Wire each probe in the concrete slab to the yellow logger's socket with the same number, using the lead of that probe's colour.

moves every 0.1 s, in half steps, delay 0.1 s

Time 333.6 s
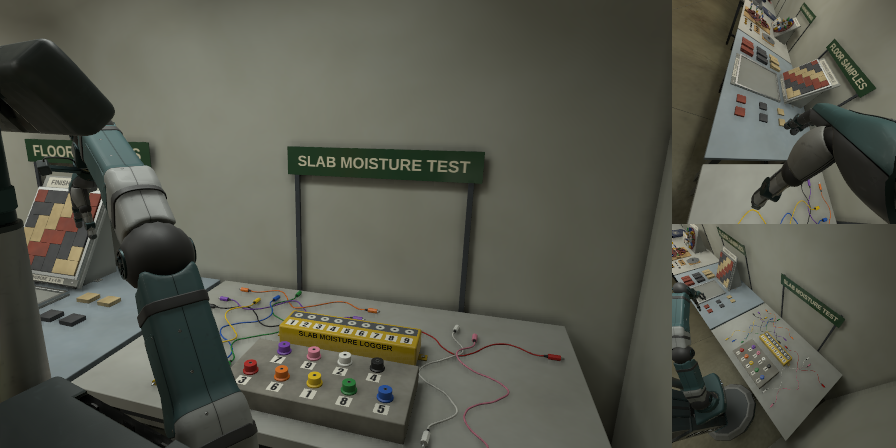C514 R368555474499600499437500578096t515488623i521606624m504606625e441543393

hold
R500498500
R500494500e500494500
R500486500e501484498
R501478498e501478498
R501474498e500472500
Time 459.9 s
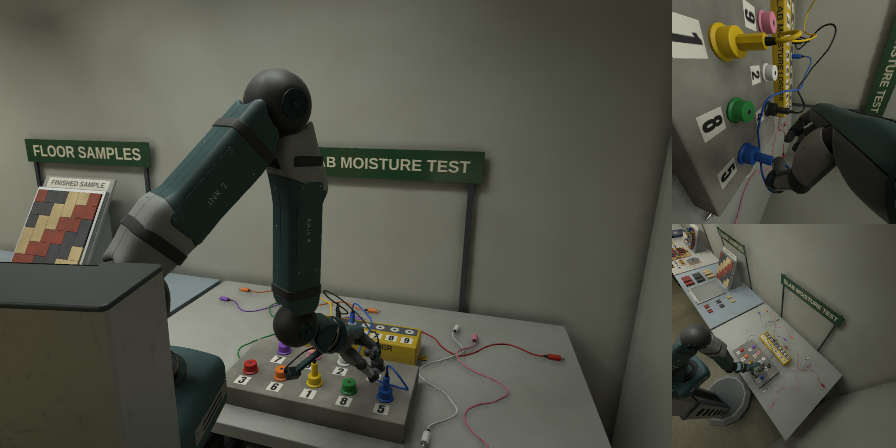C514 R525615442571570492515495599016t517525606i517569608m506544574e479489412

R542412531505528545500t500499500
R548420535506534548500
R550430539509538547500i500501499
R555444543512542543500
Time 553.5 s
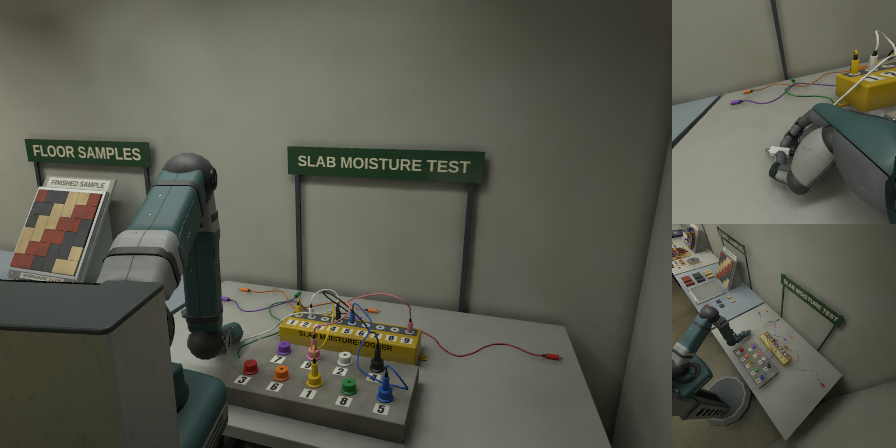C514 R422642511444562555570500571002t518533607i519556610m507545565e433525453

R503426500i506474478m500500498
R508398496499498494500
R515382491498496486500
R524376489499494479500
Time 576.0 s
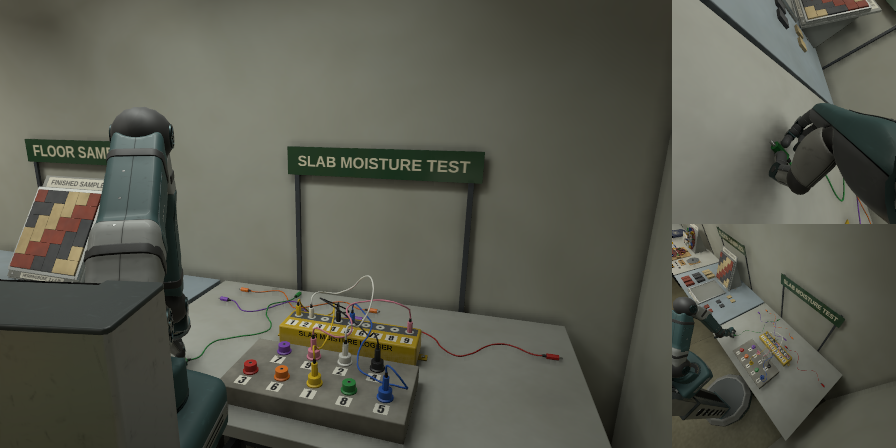C514 R408643485517598510452499588002t518533606i519557608m506543569e420505437

R504500501488550534500
R504500498491550534500m500501498
R504502498496550535500t499502499m500501499
R504502498500550536500
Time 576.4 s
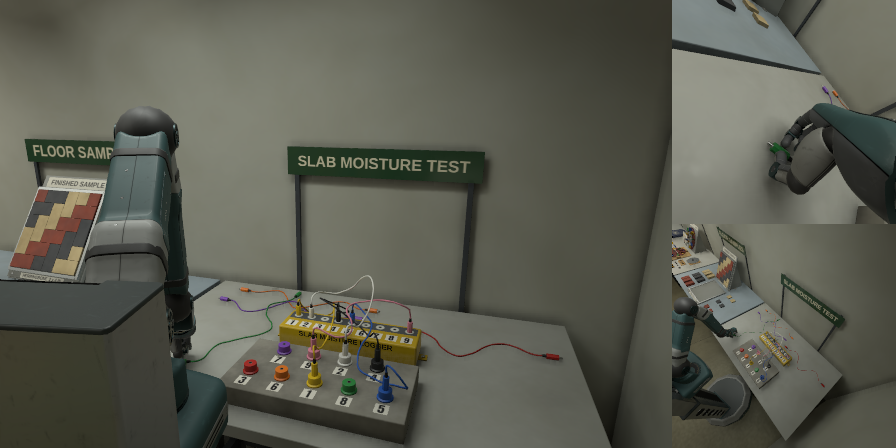C514 R408643485493600499488500599002t518533606i519557608m506544567e422504437

R504504498502548537500i500496499m500500501
R502504497505546539500t500502499
R502504497509546540500
R502506497514542541500
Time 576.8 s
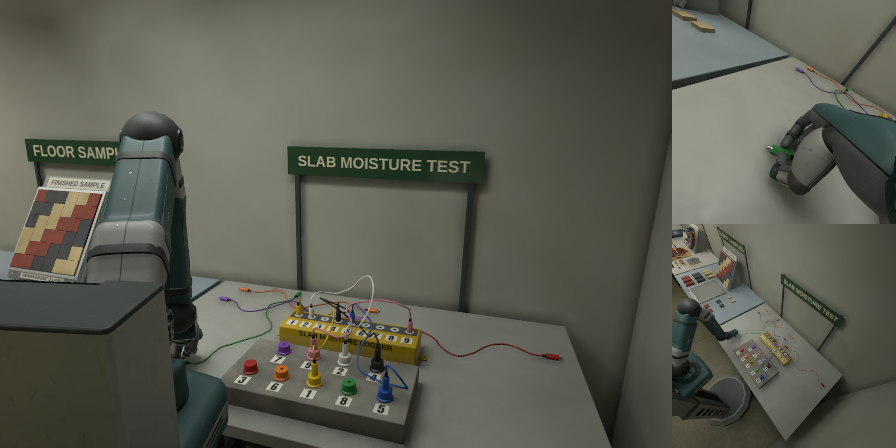C514 R407643485467594508524500597003t517533607i518558609m506544567e423506440

R502506497518540542500i501495498
R502506497521536542500t501503498i501495497
R502506497524530541500
R501504498524524537500m500500499
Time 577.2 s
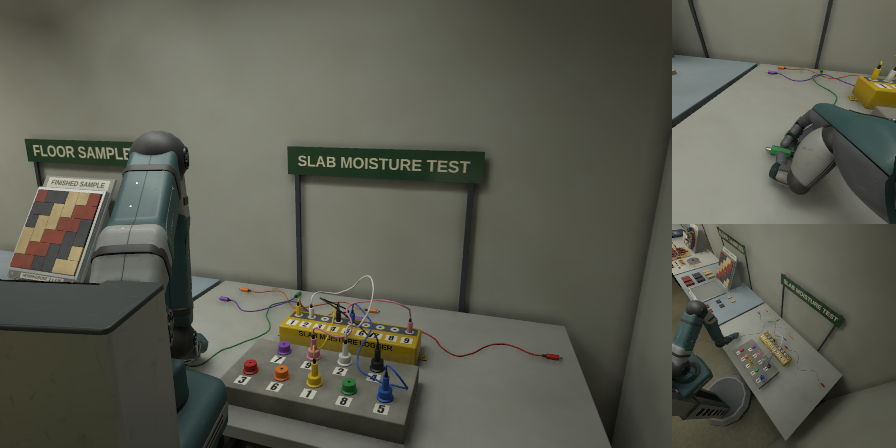C514 R407643485445577532550500587003t518533607i518557609m506544567e423515446

R501504498521518532500
R501502498514510518500
hold
Rt499502499
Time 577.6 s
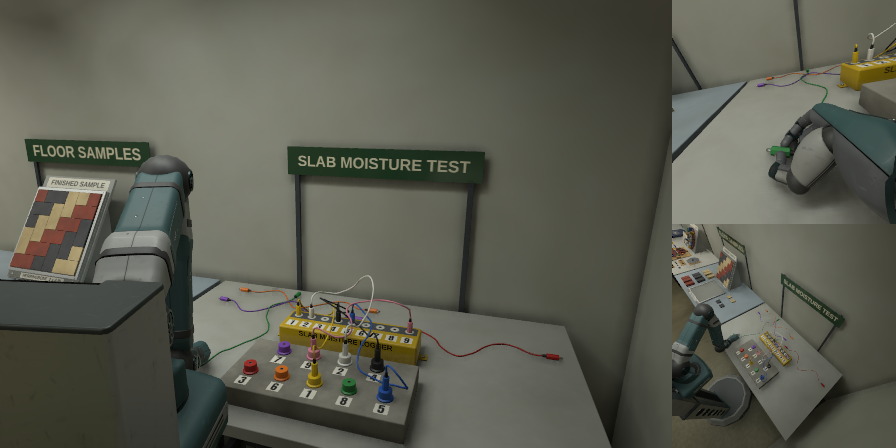C514 R407643485436562547559500580003t518533607i518557609m506544566e422526452

Ri501496498m500500501
Rt499503498i501495497
Rt500507496i502492495
Rt500511494i502488492m500500499
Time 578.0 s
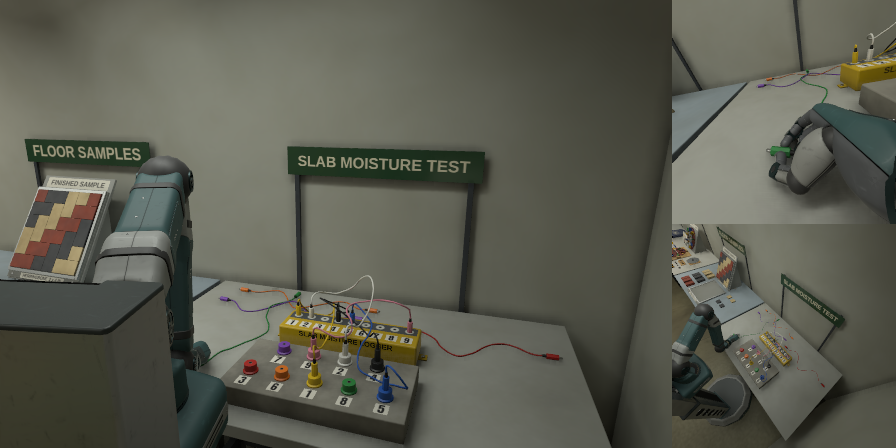C514 R407643485437561547559500581003t518533607i519557608m506544567e422526452

Rt501513494i503487492m500500498
Rm500500497
R500498500t501513493
R500490500m500501498
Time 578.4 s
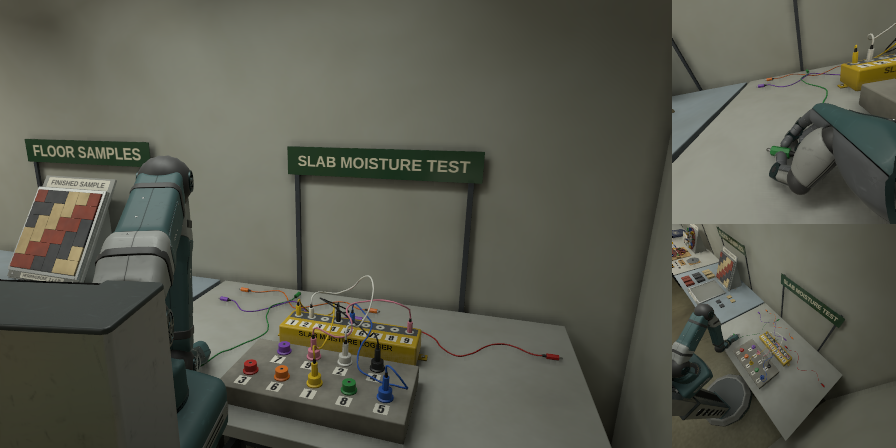C514 R407643485437561547559500581002t518533607i518557608m506544565e422526452

R500460503497500500500
R504428508494502501500
R511404519490504500500
R517396534488506499500
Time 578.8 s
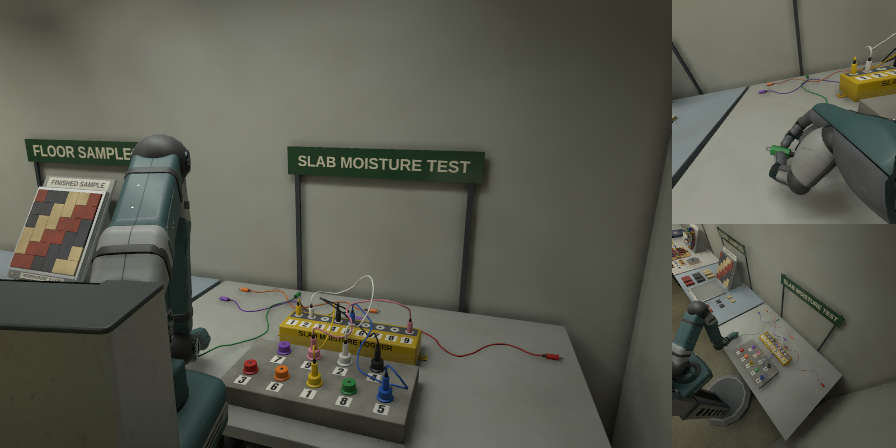C514 R407632486437563546560502580003t518533607i518557608m506545563e423516447

R526400554498508499500t501514492i503486491m500500499
R537412570513510500500
R544424583512510497500
R552432589506510492500
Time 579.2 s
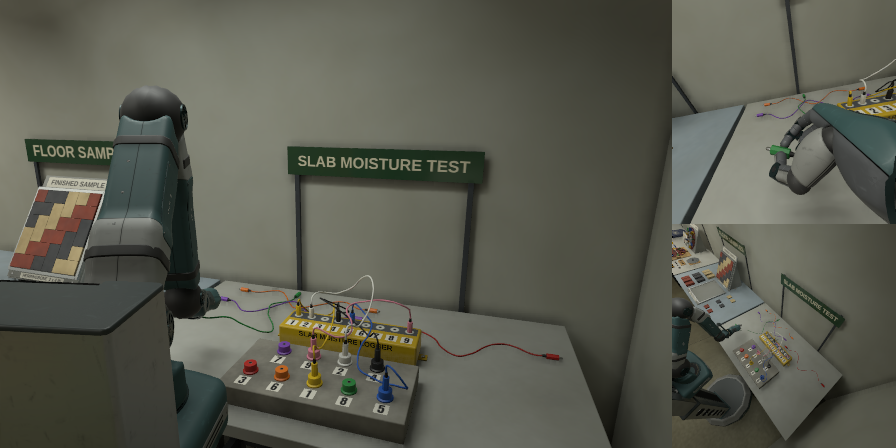C514 R413612499440562551565501576003t518533607i519557608m506545563e429497430

R562436589501506486500t502516491i503485490
R570442586499504479500t502518489i503482488
R576448585499502476500t502521487i504480486
R583452583498500473500t503523485i505479484
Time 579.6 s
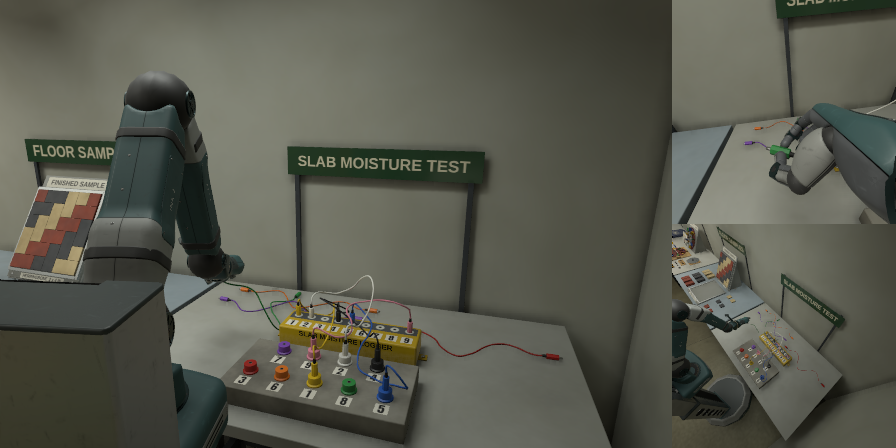C514 R426599518450568553567492574003t518533607i519557608m506545562e435492424

R585456579496498469500t503525483i505477481
R588456576496496466500t503526482i505476480
R593460570494494465500i506476480
R597462561494492462500t503526481
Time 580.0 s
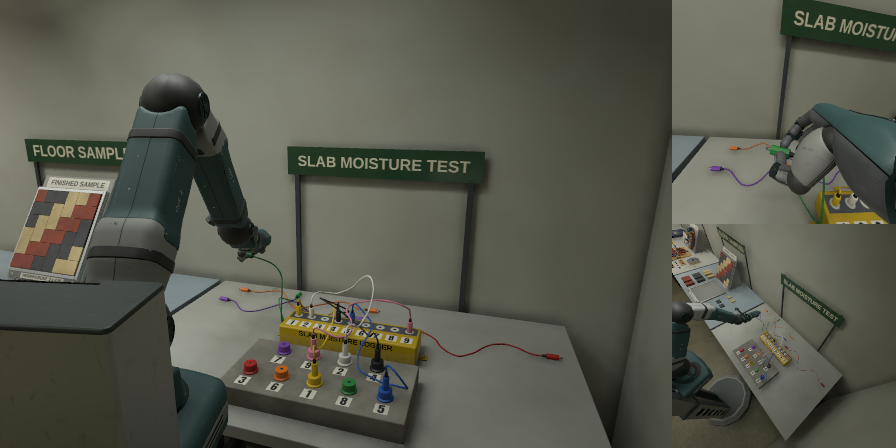C514 R444590536465580550562480576003t518533607i519557609m506545562e440492424

R606468543492492461500
R613476525491494463500
R617482510490494461500
R620486500488494463500
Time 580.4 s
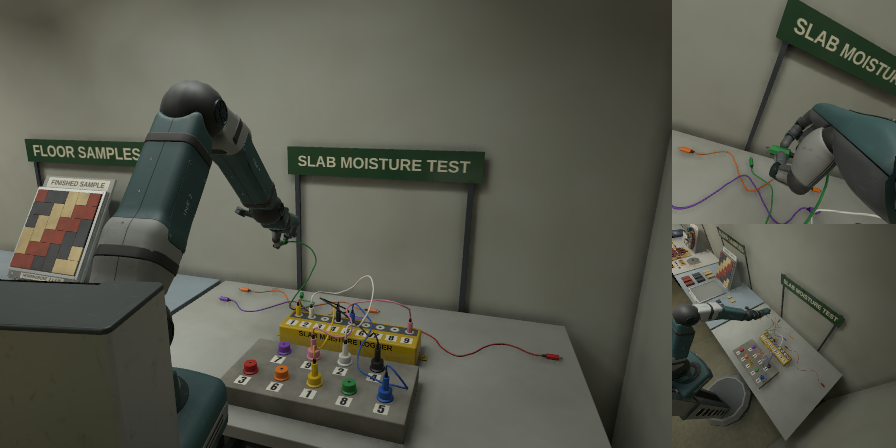C514 R468584544487589543550469581002t518533608i518557609m506545562e446495427

R619488494486494463500
R619488491486492463500
R617488490486492463500
R617492487484492465500
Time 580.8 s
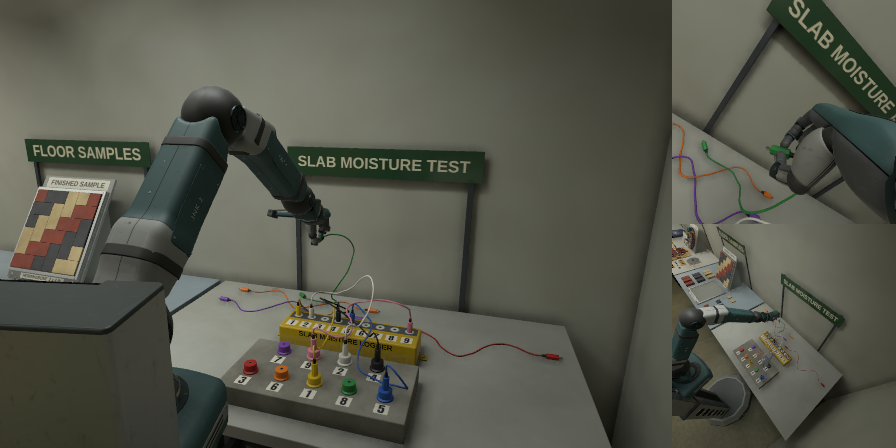C514 R493582543510594533536466587002t518534608i518557609m506545562e453497428

R617498480482492465500
R615504470482490465500
R609512458480492467500
R603520446481492470500
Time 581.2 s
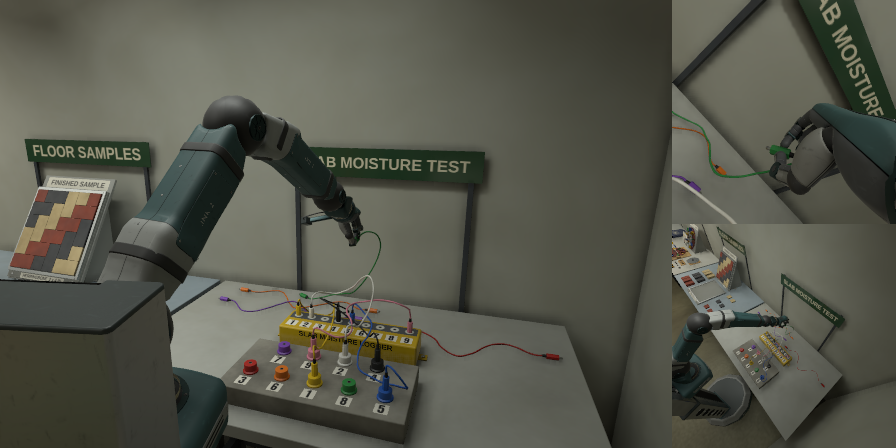C514 R521582536534592521520471594002t518534608i518557609m506545562e463501428

R596524436481492470500
R585526424479492471500
R561522413478490473500
R536520409479490476500
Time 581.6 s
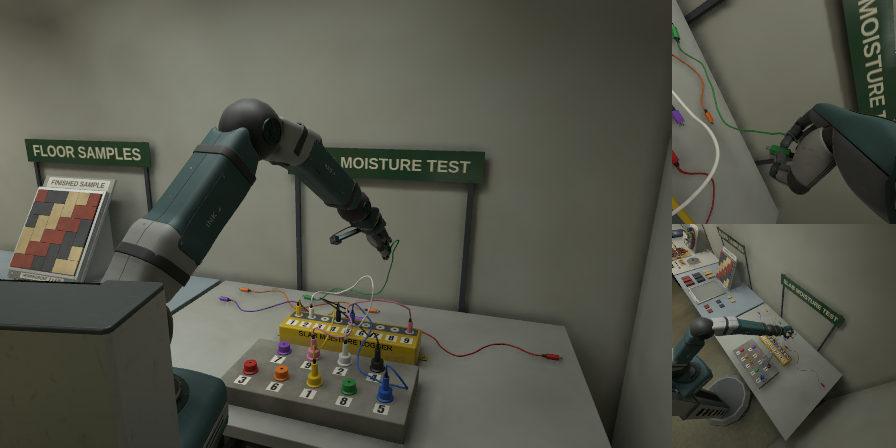C514 R539587521553584510509483598002t518534608i518557609m506545562e469501424

R514530417482490478500
R501550434484490482500
R498580458489492489500
R497602478493494492500
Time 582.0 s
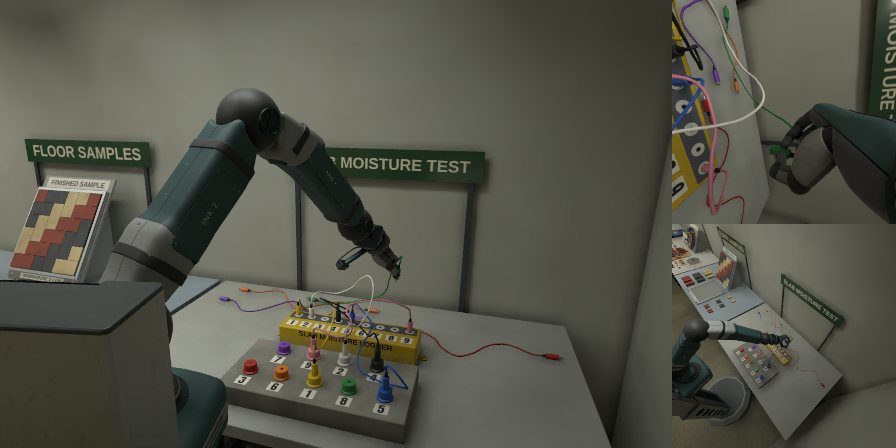C514 R541598507563578506499493600002t518534608i518557609m506545562e470499422

R499606492
R500594497
R501574498
R498558499t503528480i506475480
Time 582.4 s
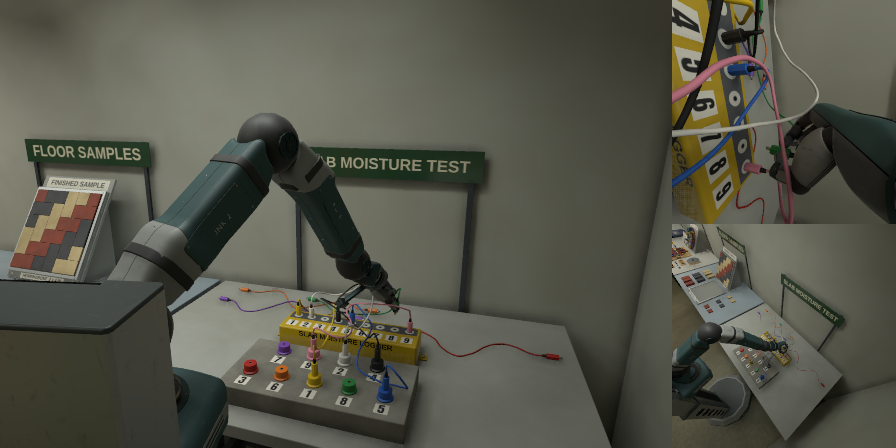C514 R541616505564577505498495600002t518534608i518557609m506545562e475507428

R498532499
hold
hold
hold
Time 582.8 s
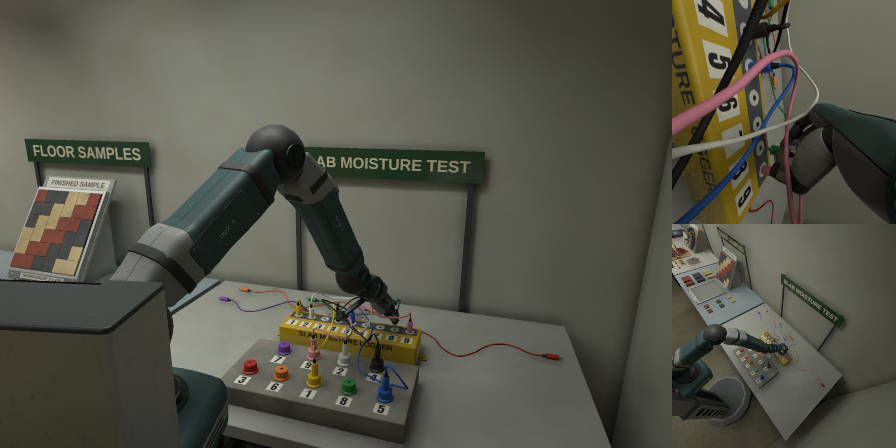C514 R541622505564577505498495600002t518534608i518557609m506545562e477512430

hold
R499502502498496493500
R497504500498490486500
R496506499499488482500
R496506499499490482500
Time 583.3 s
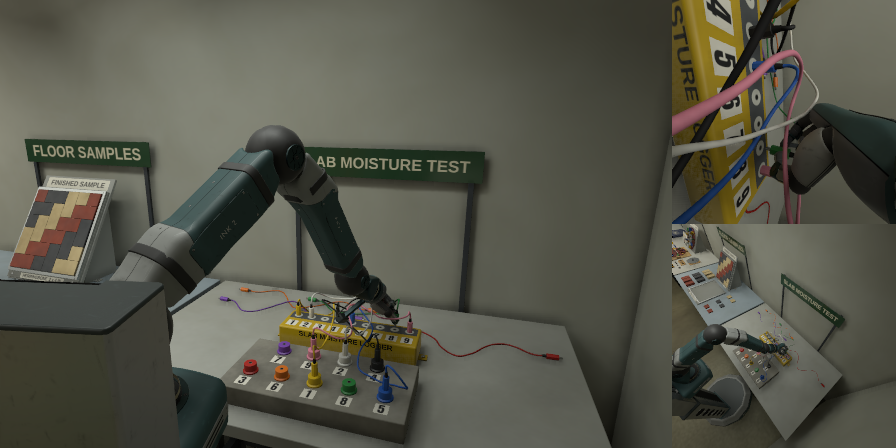C514 R541622505568573507494496600002t518534608i518557609m506545562e477512431

hold
R498502499500498497500
hold
hold
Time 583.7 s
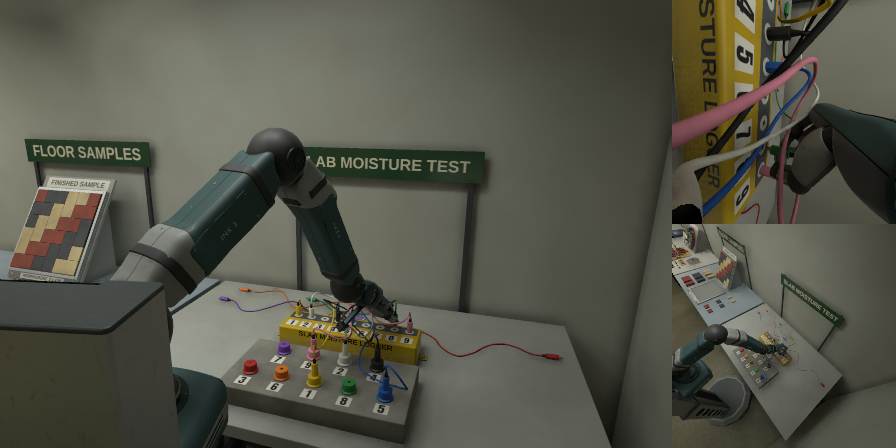C514 R540623505573568510489497599002t518534608i518557609m506545562e477513432

hold
R499498502
R497498500501500498500
R497502500
R500508500
R500510500
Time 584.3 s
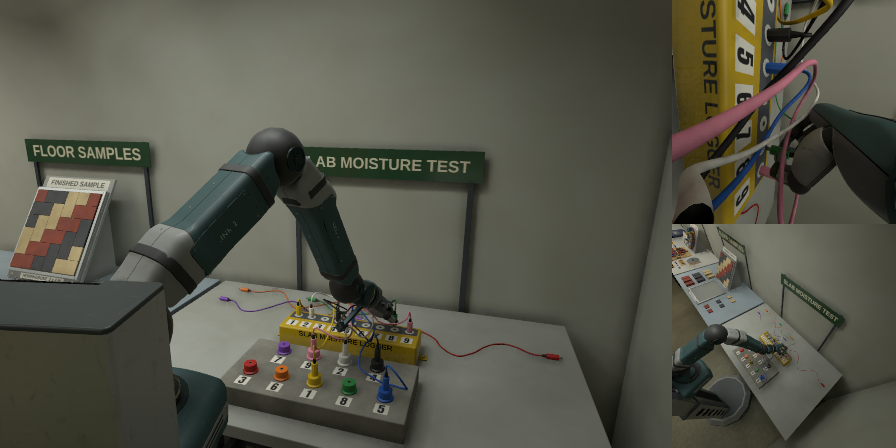C514 R540623505573567511489496599002t518534608i518557609m506545562e477513432

R500510500
R500508500
R500508500
hold
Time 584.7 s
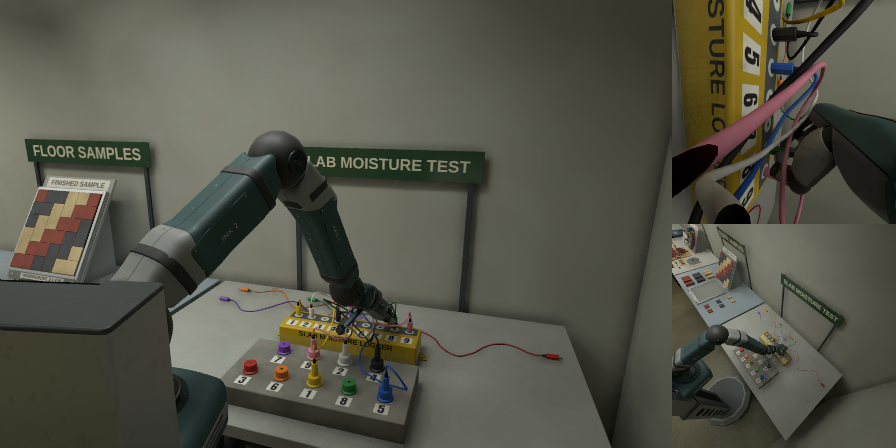C514 R540624505573567511489496599002t518534608i518557609m506545562e478514432

hold
R500508500500502503500
R500510500499502504500
R500514497
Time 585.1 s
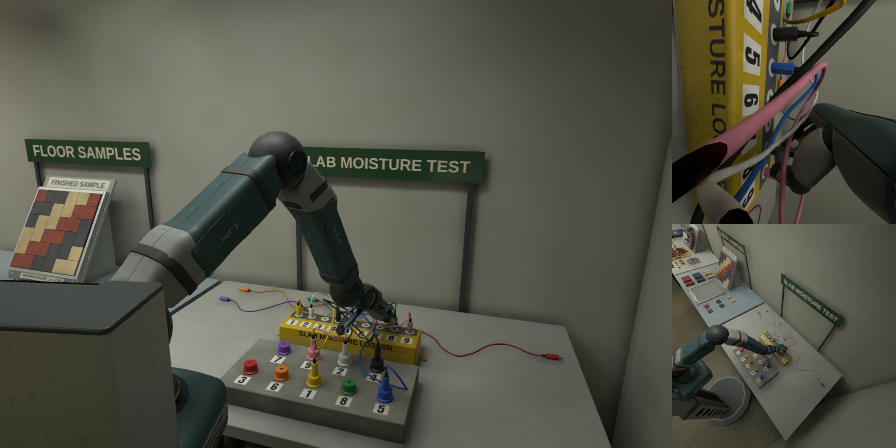C514 R540625505573567511490495599002t517534608i518557609m506545562e478514432

R500518497
R500520497
R501522496
Rt505528480i506474479
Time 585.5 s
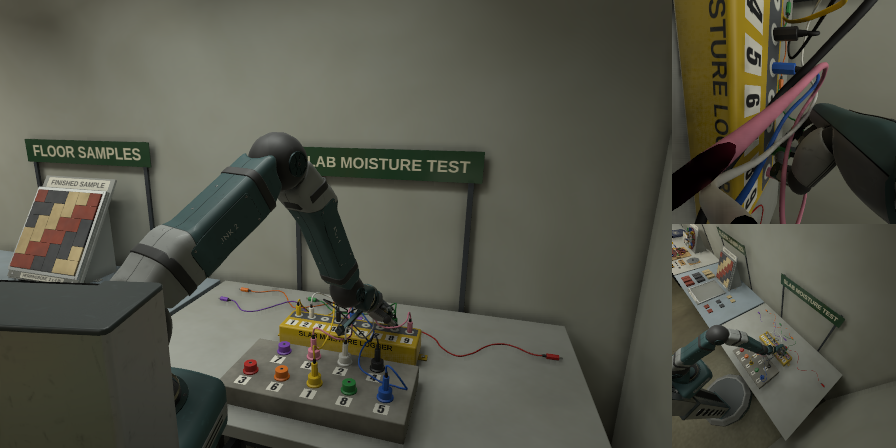C514 R540626505573568510490495599002t516534608i518557609m506545562e478515433

R500518497499500502500
hold
Rt506526482i507473477
hold
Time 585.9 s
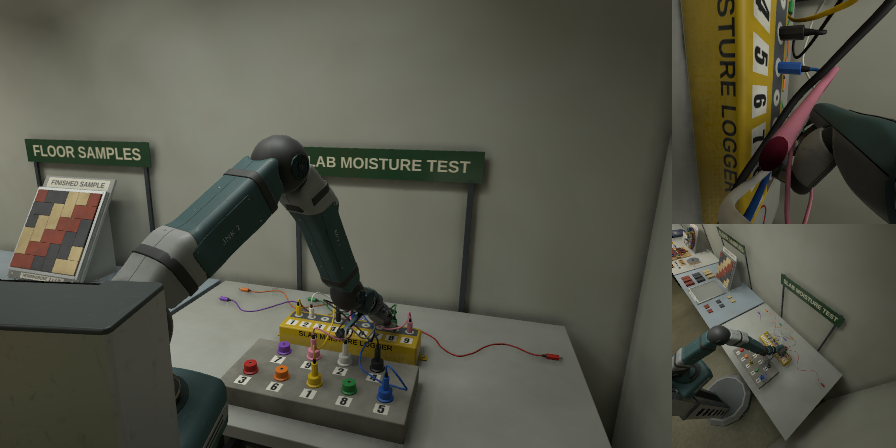C514 R540627505572568510490495599001t515535607i518558611m506545562e478516433

hold
hold
R498504499500500500500
R499502502t505520487i505477483
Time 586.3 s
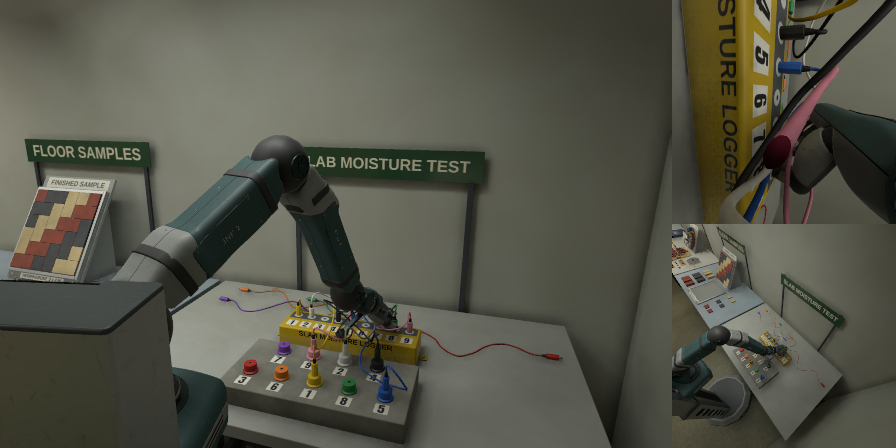C514 R540627505572568510490495599001t515535607i518558611m506545562e479516433

R499500502t502507496i502491495
Rt500499500i500501500
Rt499497500i499504500
Rt500495501i499506500
Rt500489499i498514498m500499505
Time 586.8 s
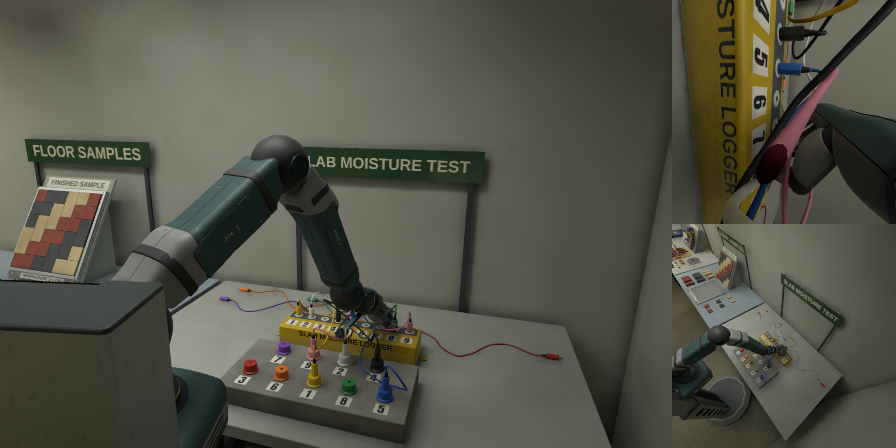C514 R540627505572568510490495599006t515532607i518561610m506545562e478516433

Rt501490500i499510498m500498507
Rt501495499i499505498m500498508
R501500498t501500500i500500499m500500506
Rt501502500m500500505
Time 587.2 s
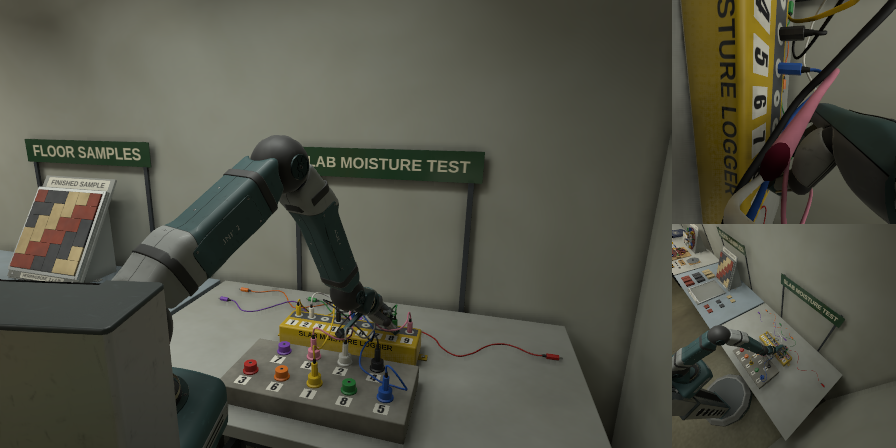C514 R540627505572568510490495599018t516524607i517570608m506543570e478516433

R497498500
R472480506500496500500m500500502
R450456512502492501500
R455424515502498507500
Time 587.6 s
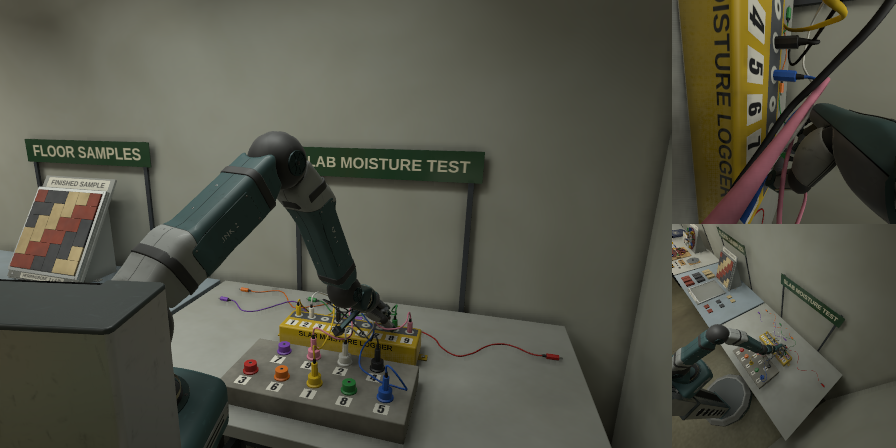C514 R536625506572568512488495599016t517525607i517569608m506543574e477514433

R470404519505504517500
R475396531510512526500
R474398546514518534500t500497500i500502500
R469412559516520541500
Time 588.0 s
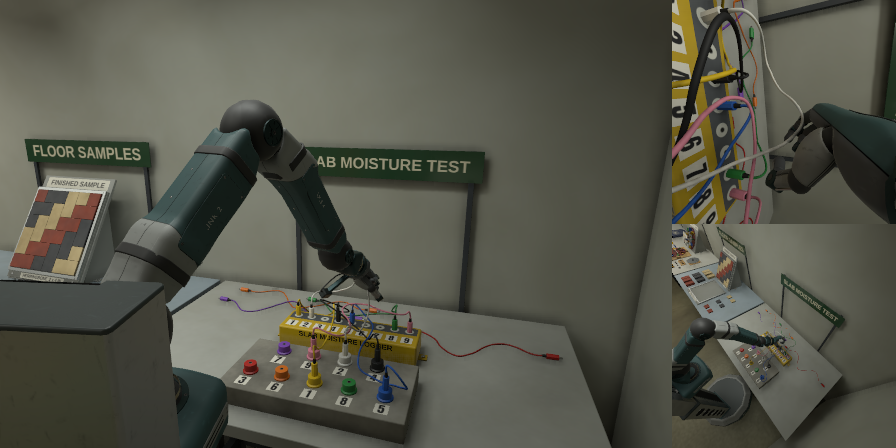C514 R528602513560579513497486599016t517525607i517569608m506543574e467500425

R462430572517522544500
R457456581517524546500
R452482587517526546500
R448508589517526546500
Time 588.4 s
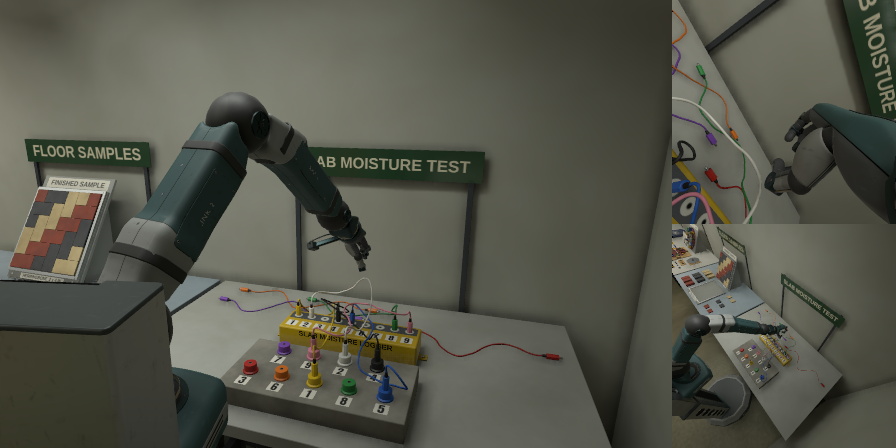C514 R520592527536592514517478596019t517523607i517571608m506543574e464499426

R445526589514524544500
R447542588512524543500
R446556585512524540500
R447568578512524537500
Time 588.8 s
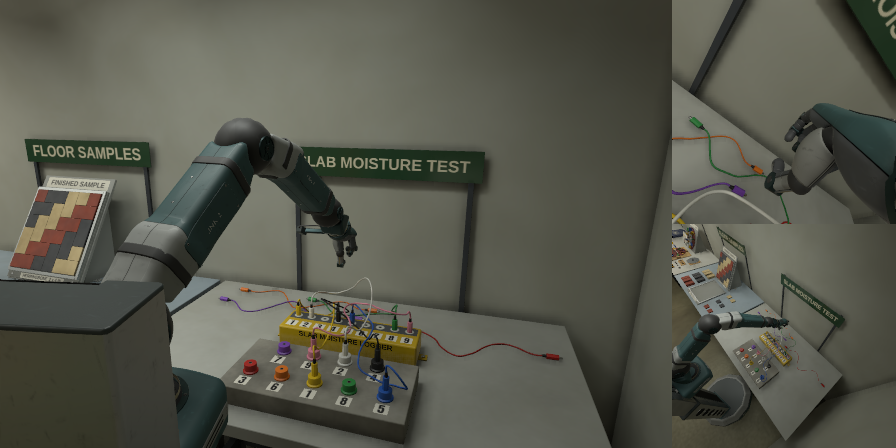C514 R506601548504598520544480587020t517523607i517571608m506543574e463513440

R448576573510524536500
R450582567508522535500
R455586561505522532500
R459584552505520529500
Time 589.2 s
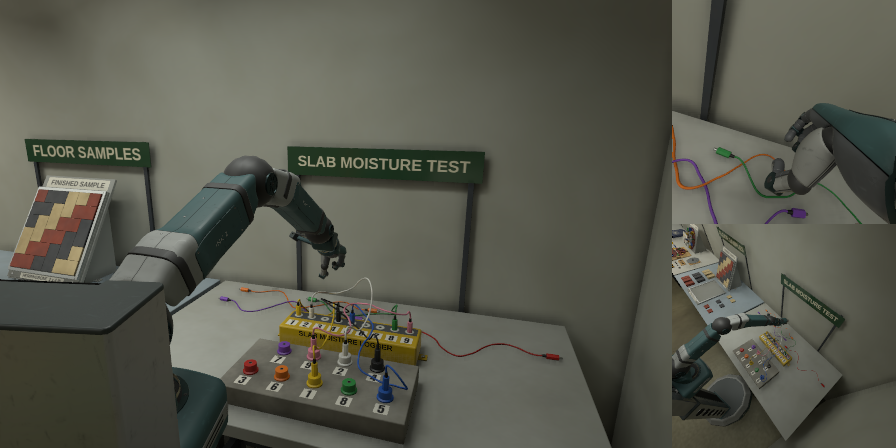C514 R496615561485596525561489579020t517523607i517571608m506543574e462526449

R466576540504518524500
R475564526504514518500
R486550515502512514500
R494528508
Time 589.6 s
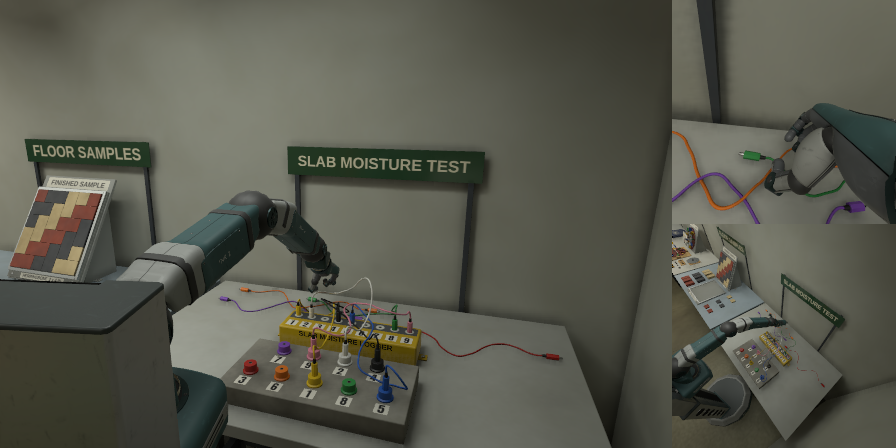C514 R489631569473592529571499570020t517523607i517571608m506543574e461543456

hold
hold
hold
R500500500
R498502503
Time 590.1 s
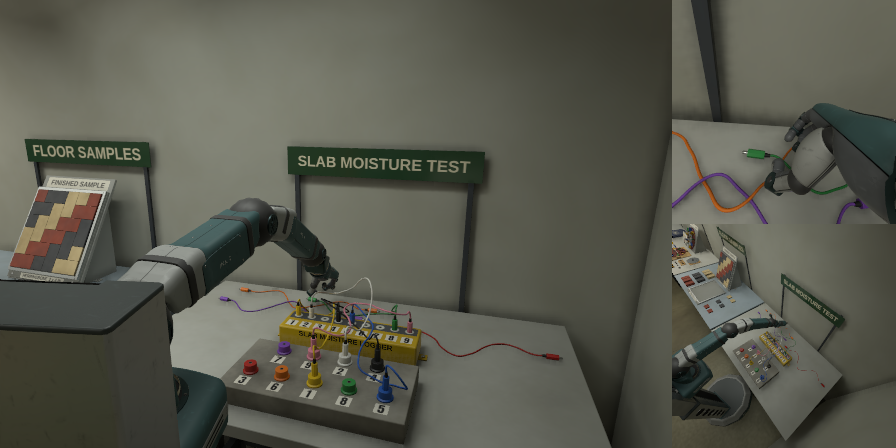C514 R488633570472591530572500569020t517523607i517571608m506543574e460547456

R483514515500498500500
R469526529500494500500
R471536531
R480538522500496500500
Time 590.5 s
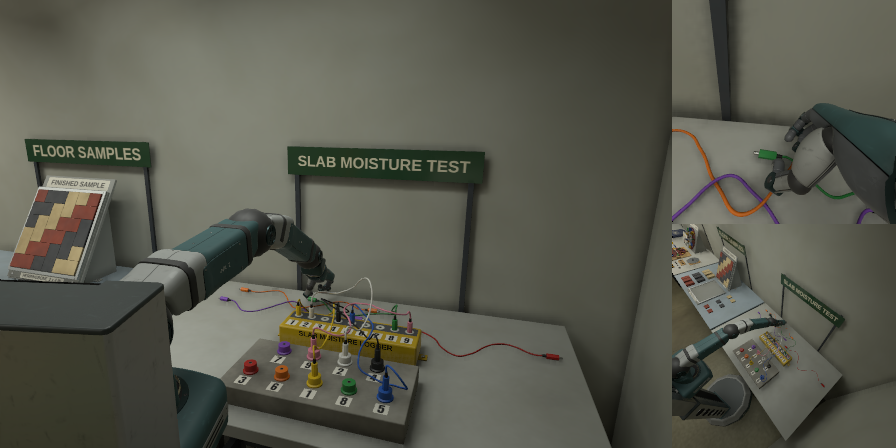C514 R484637574471591529570500571020t517523607i517571608m506543574e459553458

R489532511
R493524505t501505500i501495500
R498512503
R500504500i500494500
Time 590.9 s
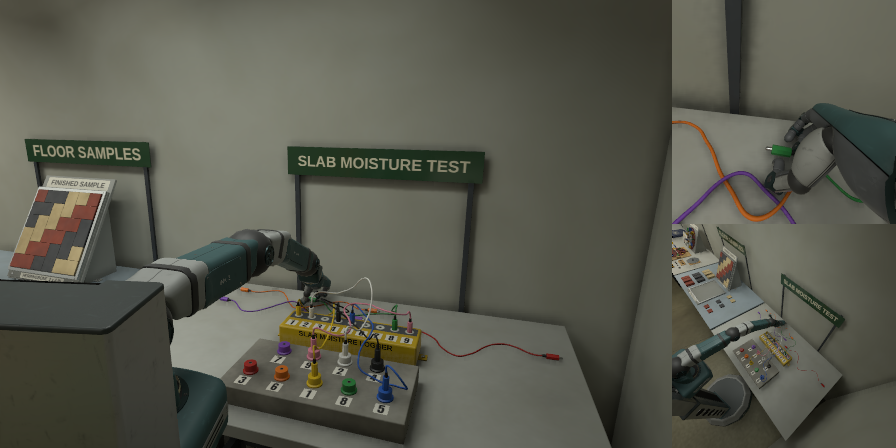C514 R482643576470591528569500572017t517525607i517569608m506543574e458564459

Ri500495500
Rt500501500i501495500
Rt500502500i501494500
Rt500503500i501494500
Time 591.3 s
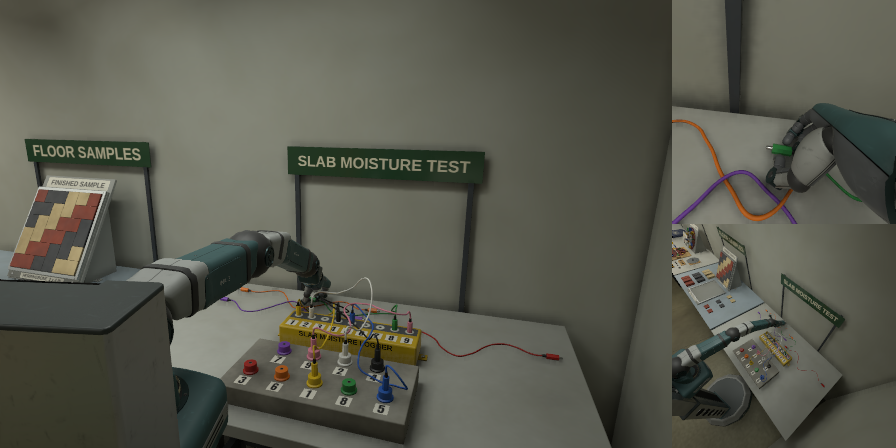C514 R482643576470591529570500572010t518528607i518563608m506543574e458564459

Rt500504500i500494500
Rt500504500i500494500
Rt500504500i501494500
Rt500500499i500498499
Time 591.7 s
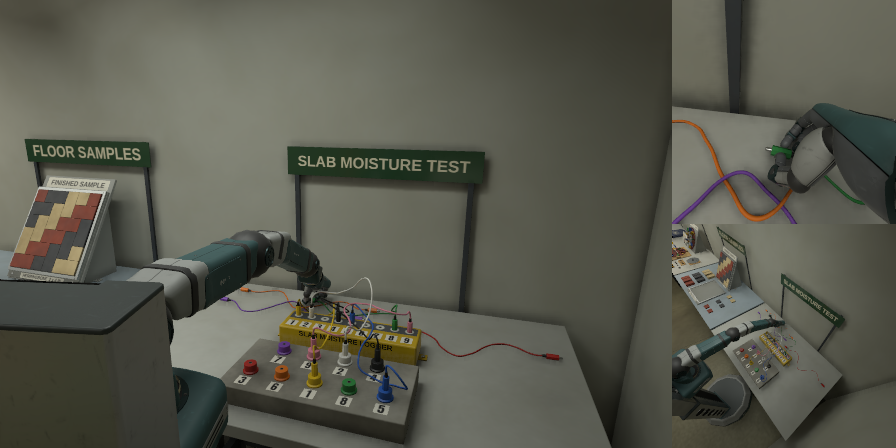C514 R482643576470591529570500572003t518532607i518557609m506543574e458564459

Rt500501498i501497497m500500498
R500500500502502501500m500500497
R500502500509510507500t500505498i501496498m500500497
R500502497516520515500t500504499m500500497
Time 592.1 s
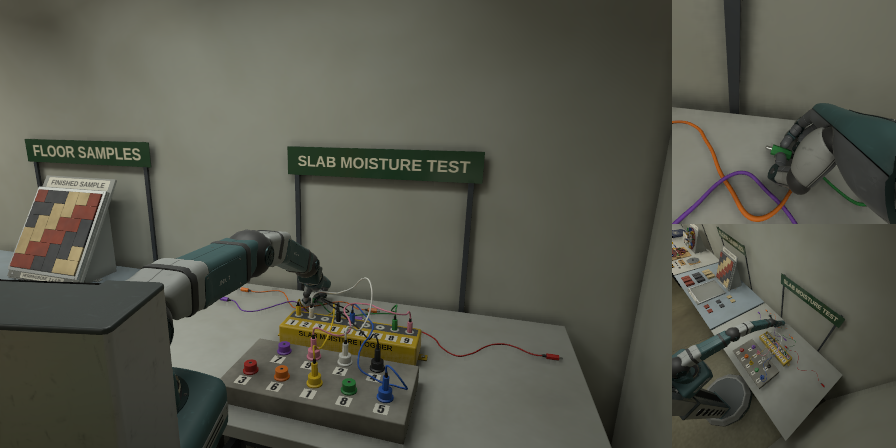C514 R482643576469590532572500570003t518532607i519556608m506543571e458563459

R501502496521524519500m500500497
R500502497524522519500m500500497
R500504497525520517500
R500502497522516514500m500501498
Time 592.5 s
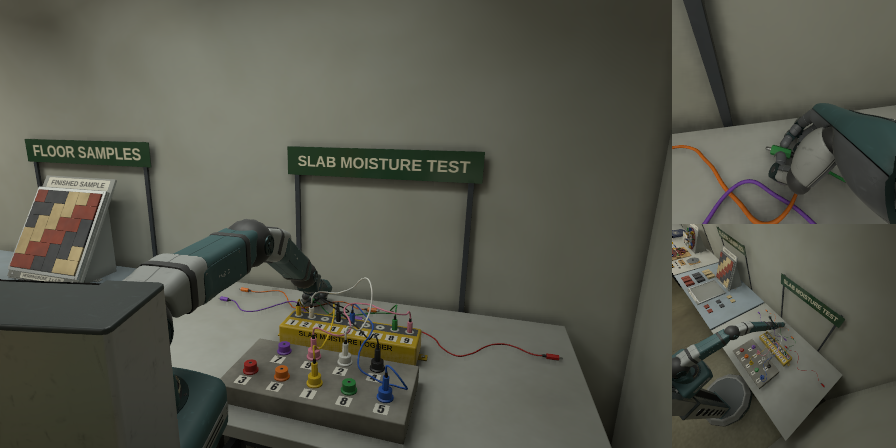C514 R481643576465580549581500558002t518533607i519557609m506543568e458558459

R501502498513510510500
hold
R500502500500500500500
hold
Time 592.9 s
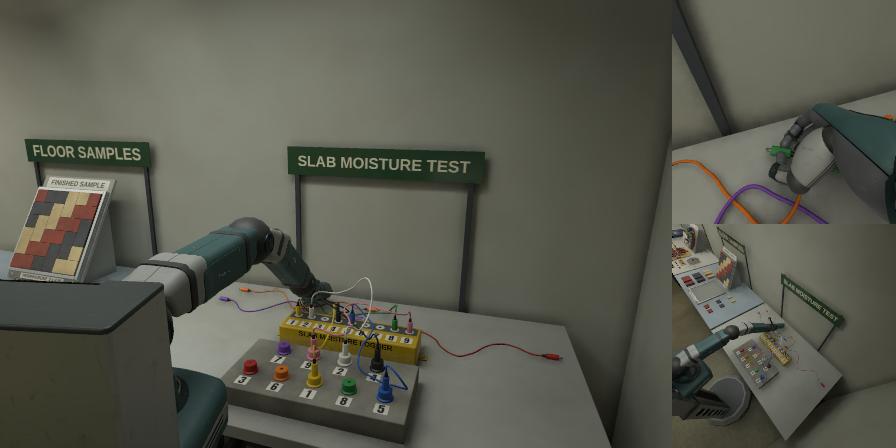C514 R481643576464573558585500553003t518533607i519557609m506544567e458557459

hold
Rt500505497i501493496
R500500500t501513493i503485491
Rt502521487i505478484
Rt503525483i506475480m500500498
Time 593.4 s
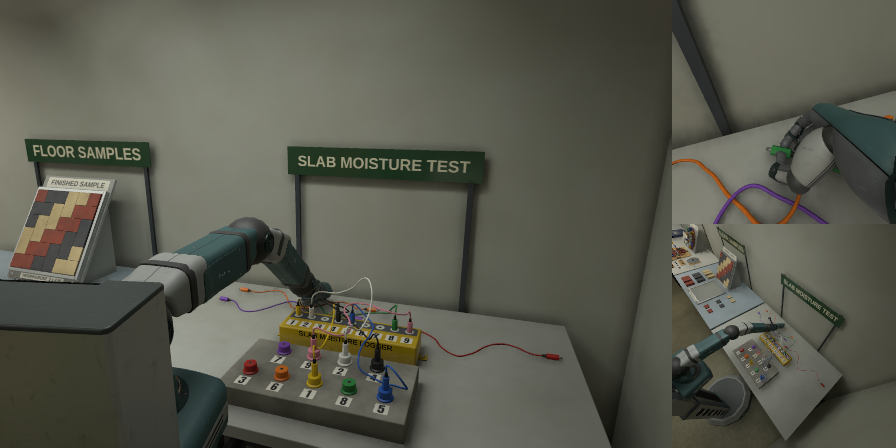C514 R481643576464573557584500554003t518533607i518556609m506544567e458557458

Rt503524484i506476481m500500497
Rt502522486i505478483
Rt501518489i504481487m500500497
Rt500514492i503485490m500500497
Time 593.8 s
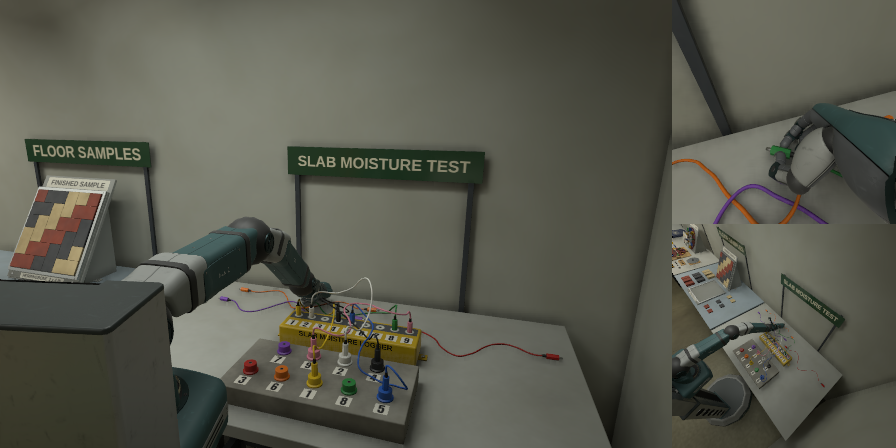C514 R481643576464573557584500554002t518533608i519556609m506544564e458557458

Rt501513492m500501498
hold
R500502500
hold
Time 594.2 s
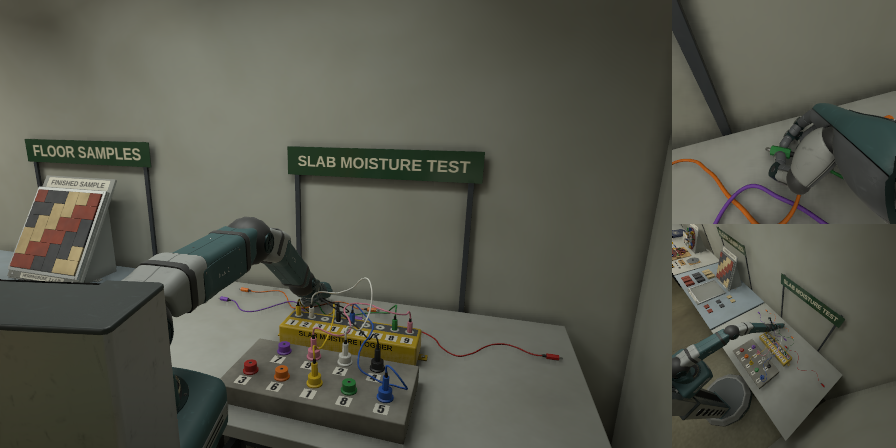C514 R481643576464573557584500554003t518533607i519556609m506545562e458557458

hold
hold
R500500500
R500492500t501516491i503483488m500500501
R500480500t500513493i502485490e499482502
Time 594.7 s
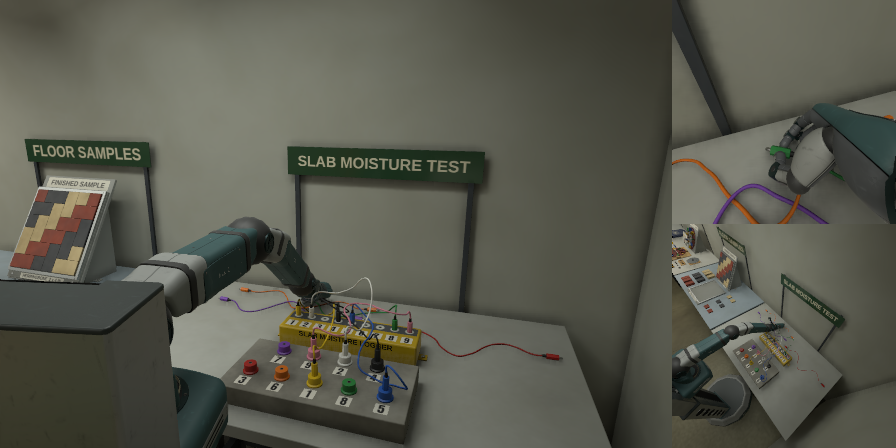C514 R481643576464573557584500554003t518533607i519556610m506545562e458557458

R500468500e500470500
R502456501e500460500
R502452501i502485490e500454500
R500452500e500454500
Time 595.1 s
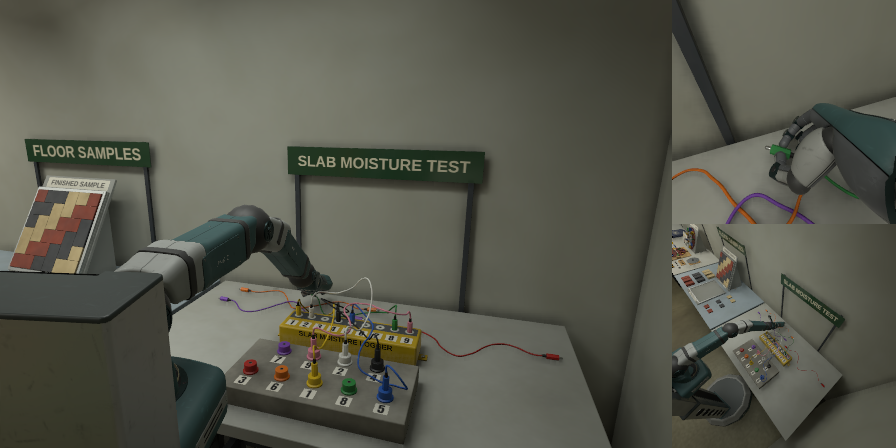C514 R482635576464573557584500554003t518533607i520556610m506545562e458551458

R500464500e500464500
R499464502e500464500
R500456500e500456500
R500456500e500456500
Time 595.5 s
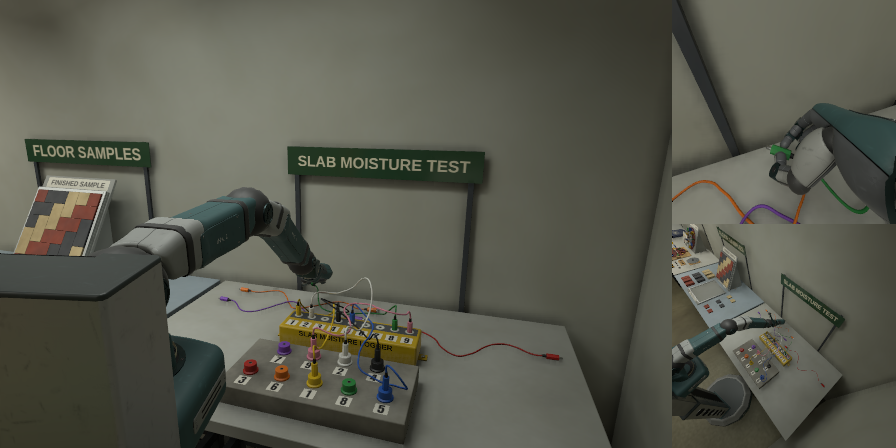C514 R481626577464573557584500554003t518533608i518556610m506545562e458542458

R500458500e500460500
R500462500e500462500
R500464500e500462500
R500460500e500460500
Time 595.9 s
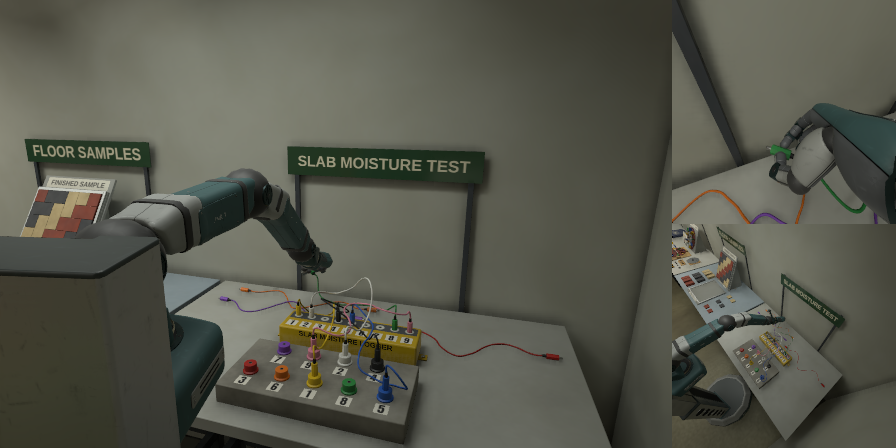C514 R481618577464573557584500554003t518533608i518556610m506545562e458533458

R500458500e500456500
R500456500e500454500
R500454500e500454500
R500452500e500452500
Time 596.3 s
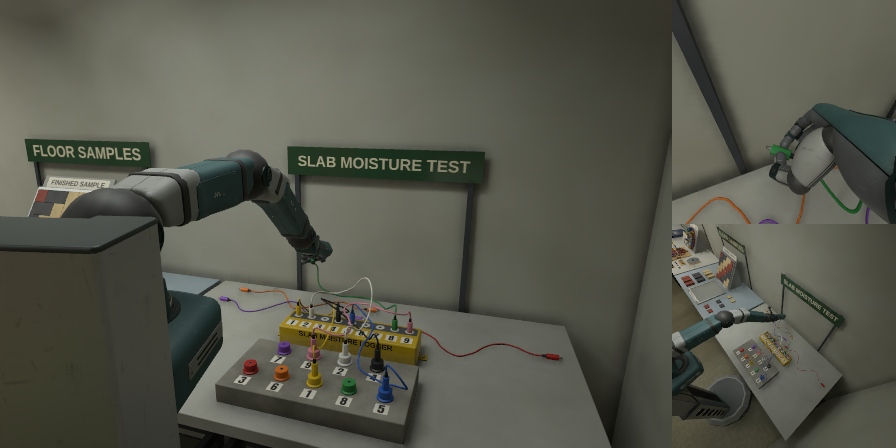C514 R481608577464573557584500554003t518533608i518556609m506545562e458524458

R501454498e500452500
R500456500e500454500
R500458500e500458500
R500464500e500464500
